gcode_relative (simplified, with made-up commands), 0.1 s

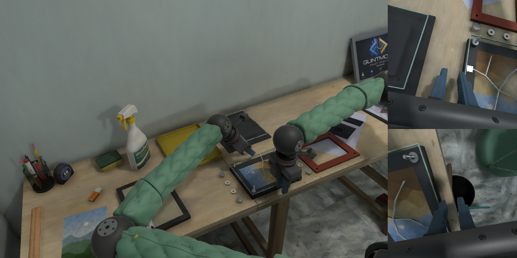R 518 52 34, 0 0 -100, -100 4 0, 20. L 727 43 38, -2 -61 -79, -100 4 0, 20. Camera -35 563 844, 75 -29 -60, -42 -90 -9

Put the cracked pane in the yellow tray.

T1 G91 G1 X2.3 Y0.1 Z0.2
T2 G91 G1 X-2.3 Y0.0 Z0.0
